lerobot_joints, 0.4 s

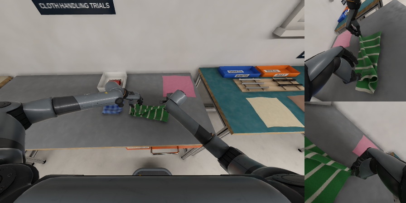R joints 17 24 -37 100 4 -70 46, 579 -125 848, -1 -1 -100, 100 0 -1, 0, tips 17 40 124, 24 54 126, 6 54 125, -13 48 120. L joints 52 62 -75 108 72 -35 -3, 549 111 878, 1 1 -100, -49 87 0, 29, tips 17 -24 124, 26 -69 124, 6 -70 124, -15 -70 121. Torso joints 712. Base. Head 0 52. Camera 125 0 1460, 62 0 -79, 0 -100 0
{"right_j1.pos": 16.6, "right_j2.pos": 24.5, "right_j3.pos": -37.3, "right_j4.pos": 99.5, "right_j5.pos": 3.9, "right_j6.pos": -70.2, "right_j7.pos": 45.9, "right_grip.pos": 0, "right_thumb_x.pos": 16.6, "right_thumb_y.pos": 39.6, "right_thumb_z.pos": 124.3, "right_index_x.pos": 24.0, "right_index_y.pos": 53.5, "right_index_z.pos": 125.6, "right_middle_x.pos": 5.6, "right_middle_y.pos": 54.0, "right_middle_z.pos": 125.5, "right_ring_x.pos": -12.6, "right_ring_y.pos": 47.7, "right_ring_z.pos": 120.4, "left_j1.pos": 52.3, "left_j2.pos": 62.3, "left_j3.pos": -74.8, "left_j4.pos": 108.2, "left_j5.pos": 71.7, "left_j6.pos": -34.5, "left_j7.pos": -3.0, "left_grip.pos": 31, "left_thumb_x.pos": 17.0, "left_thumb_y.pos": -23.6, "left_thumb_z.pos": 123.6, "left_index_x.pos": 25.6, "left_index_y.pos": -69.4, "left_index_z.pos": 124.2, "left_middle_x.pos": 5.6, "left_middle_y.pos": -69.7, "left_middle_z.pos": 124.5, "left_ring_x.pos": -14.6, "left_ring_y.pos": -70.0, "left_ring_z.pos": 121.1, "t1.pos": 712.2, "forward.pos": 0.0, "left.pos": 0.0, "turn_left.pos": 0.0, "pan.pos": -0.1, "tilt.pos": 52.0}

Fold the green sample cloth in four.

{"right_j1.pos": 16.6, "right_j2.pos": 24.5, "right_j3.pos": -37.3, "right_j4.pos": 99.5, "right_j5.pos": 4.0, "right_j6.pos": -70.2, "right_j7.pos": 45.9, "right_grip.pos": 0, "right_thumb_x.pos": 18.7, "right_thumb_y.pos": 60.6, "right_thumb_z.pos": 116.4, "right_index_x.pos": 23.0, "right_index_y.pos": 40.1, "right_index_z.pos": 120.4, "right_middle_x.pos": 5.6, "right_middle_y.pos": 47.2, "right_middle_z.pos": 121.7, "right_ring_x.pos": -12.2, "right_ring_y.pos": 47.8, "right_ring_z.pos": 120.5, "left_j1.pos": 45.8, "left_j2.pos": 60.1, "left_j3.pos": -70.8, "left_j4.pos": 109.0, "left_j5.pos": 48.3, "left_j6.pos": -38.2, "left_j7.pos": 26.0, "left_grip.pos": 31, "left_thumb_x.pos": 17.1, "left_thumb_y.pos": -23.1, "left_thumb_z.pos": 123.5, "left_index_x.pos": 25.3, "left_index_y.pos": -69.2, "left_index_z.pos": 124.2, "left_middle_x.pos": 5.6, "left_middle_y.pos": -69.3, "left_middle_z.pos": 124.4, "left_ring_x.pos": -15.0, "left_ring_y.pos": -70.3, "left_ring_z.pos": 121.1, "t1.pos": 712.1, "forward.pos": 0.0, "left.pos": 0.0, "turn_left.pos": 0.0, "pan.pos": 0.0, "tilt.pos": 52.0}
